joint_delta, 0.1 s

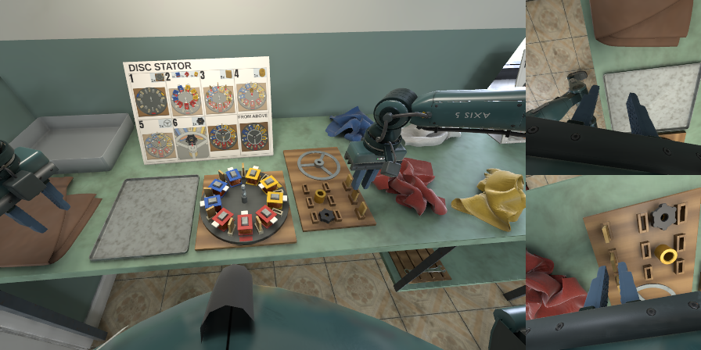R joints 105 54 -122 100 -84 69 43, 462 -293 81, 0 0 -100, 1 100 0, 16. L joints 91 77 -91 114 -90 90 -75, 393 364 148, 1 0 -100, 93 -37 1, 41. Torso joints 380. Base. Camera 109 -9 508, 69 -7 -72, -11 -99 0

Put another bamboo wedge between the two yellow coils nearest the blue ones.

R497498500498499497500500 B500500500
